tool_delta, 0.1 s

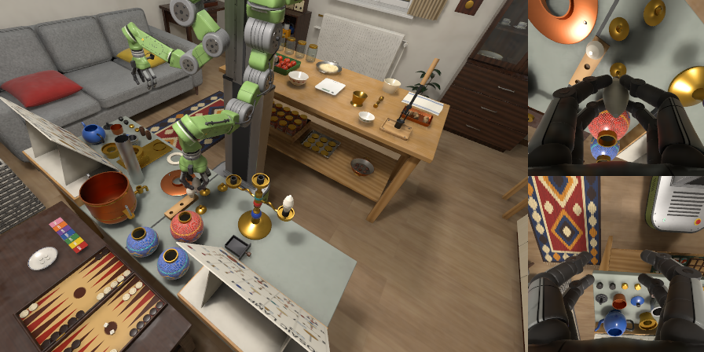R -592 701 1317, 0 100 0, 87 0 -50, 65, tips 18 -40 146, 18 40 146, -18 40 146, -18 -40 146. L -188 727 626, 0 100 0, 100 0 -2, 8, tips 19 12 145, 18 -13 145, -18 -13 145, -18 13 145. Base. Camera 883, 7 72 69, 100 -10 0

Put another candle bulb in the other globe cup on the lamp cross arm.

R500500498500500500501t500500500i500500500m500500500r500500500 L500500498500500500492t500489494i500518492m500518492r500480490 B500500500
